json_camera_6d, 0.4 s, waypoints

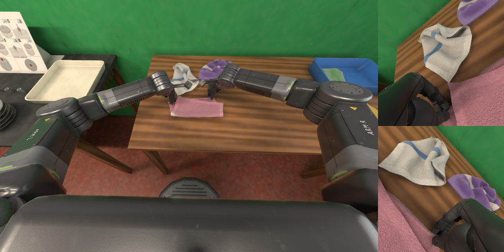R 124 -162 727, 2 56 83, -20 -81 55, 0, tips 15 38 125, 25 51 126, 7 54 126, -10 40 60, -21 40 54. L -91 -134 711, 1 56 83, 5 83 -56, 0, tips 14 -37 125, 22 -49 125, 7 -52 126, -10 -40 61, -21 -40 55. Base. Camera 565, 0 -50 -87
{"right": {"position": [0.124, -0.162, 0.727], "rotation": [-0.979, 0.178, -0.100, -0.204, -0.808, 0.552], "gripper": 0.000, "thumb": [0.015, 0.038, 0.125], "index": [0.025, 0.051, 0.126], "middle": [0.007, 0.054, 0.126], "ring": [-0.010, 0.040, 0.060], "little": [-0.021, 0.040, 0.054]}, "left": {"position": [-0.091, -0.134, 0.711], "rotation": [0.999, -0.044, 0.021, 0.048, 0.826, -0.561], "gripper": 0.000, "thumb": [0.014, -0.037, 0.125], "index": [0.022, -0.049, 0.125], "middle": [0.007, -0.052, 0.126], "ring": [-0.010, -0.040, 0.061], "little": [-0.021, -0.040, 0.055]}, "base": [0.000, 0.000, 0.000]}

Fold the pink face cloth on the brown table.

{"right": {"position": [0.124, -0.161, 0.720], "rotation": [-0.980, 0.173, -0.099, -0.200, -0.816, 0.543], "gripper": 0.000, "thumb": [0.020, 0.077, 0.106], "index": [0.018, 0.033, 0.117], "middle": [0.004, 0.035, 0.115], "ring": [-0.010, 0.041, 0.057], "little": [-0.021, 0.041, 0.051]}, "left": {"position": [-0.092, -0.135, 0.705], "rotation": [0.999, -0.036, 0.016, 0.039, 0.831, -0.556], "gripper": 0.000, "thumb": [0.020, -0.075, 0.105], "index": [0.019, -0.034, 0.117], "middle": [0.004, -0.033, 0.114], "ring": [-0.010, -0.040, 0.058], "little": [-0.021, -0.040, 0.053]}, "base": [0.000, 0.000, 0.000]}
